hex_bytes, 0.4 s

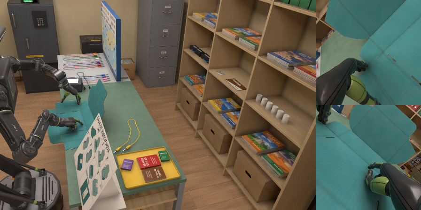R -467 1060 1353, 23 96 16, 79 -28 54, 0, tips 33 78 95, 30 113 120, 6 40 64, -10 37 59, -22 37 54. L -562 1022 1634, -23 97 -4, -93 -23 -29, 96, tips 15 12 123, 21 -106 124, 4 -100 126, -12 -107 122, -28 -103 103. Base. Camera 1899, 4 52 85, 100 -7 0

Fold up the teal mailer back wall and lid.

800800800800800800FEA8008008007F07A080E8008008008008008008008008008008008008008008000008008008008008008007FC7827D9800800800800800800800800800
